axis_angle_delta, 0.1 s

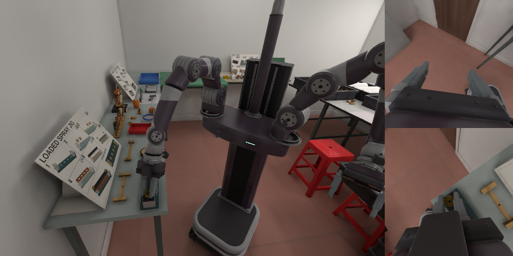R 560 -159 83, 40 14 -90, 34 -94 0, 24. L 261 435 182, 73 -13 -67, -29 -95 -13, 94. Base. Camera 860 229 650, -72 -48 -51, -58 82 4

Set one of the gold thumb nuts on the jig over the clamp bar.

right position: 0.0 0.0 -0.5; gripper: 0.0
left position: 0.0 0.0 0.0
base: 0.0 0.0 0.0
